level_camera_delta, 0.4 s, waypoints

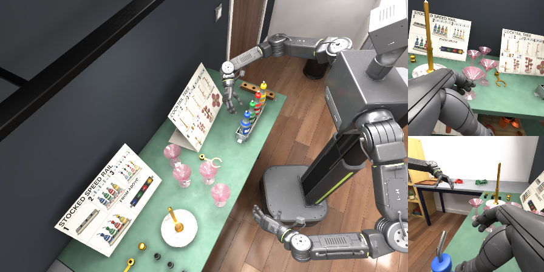R 143 960 789, 53 73 -44, -53 -12 -84, 62, tips 13 2 105, 21 76 106, 5 77 105, -8 34 53, -18 33 47. L 233 1004 286, 14 64 76, 98 0 -18, 81, tips 13 11 103, 17 -89 104, 3 -90 105, -10 -90 102, -24 -88 86. Base. Camera 1205, -2 84 54, 100 3 0

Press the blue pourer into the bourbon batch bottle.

R474457508512527492499t500500500i500500500m500501500r500500502l500500501 L500500500t500500500i500500500m500500500r500500500l500500500 B500500500
